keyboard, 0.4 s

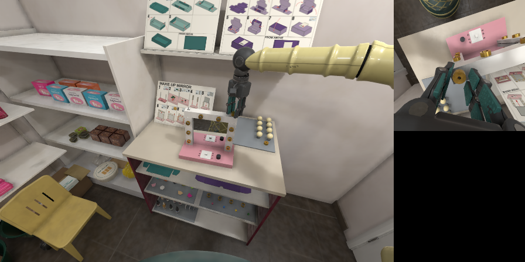R 180 387 628, 0 100 0, -65 -1 76, 33. Base. Camera 677, 0 63 78, 100 0 0

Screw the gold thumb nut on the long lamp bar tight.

> q46
